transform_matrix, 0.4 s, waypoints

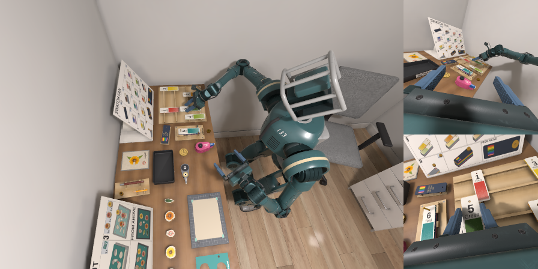R 512 -323 79, 72 0 -70, 0 -100 0, 41. L 361 104 186, 46 -89 -7, -88 -46 9, 110. Base. Camera 585 492 1004, -13 -54 -83, -99 12 7
right matrix: 0.698 0.005 0.716 0.512 0.006 -1.000 0.001 -0.323 0.716 0.003 -0.698 0.079; gripper: 0.041
left matrix: 0.114 -0.882 0.457 0.361 -0.020 -0.462 -0.887 0.104 0.993 0.092 -0.070 0.186; gripper: 0.110
base: 0.000 0.000 0.000

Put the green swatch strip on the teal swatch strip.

right matrix: 0.700 0.006 0.714 0.523 0.005 -1.000 0.003 -0.214 0.714 0.001 -0.700 0.074; gripper: 0.032
left matrix: 0.114 -0.882 0.457 0.361 -0.019 -0.461 -0.887 0.104 0.993 0.093 -0.070 0.186
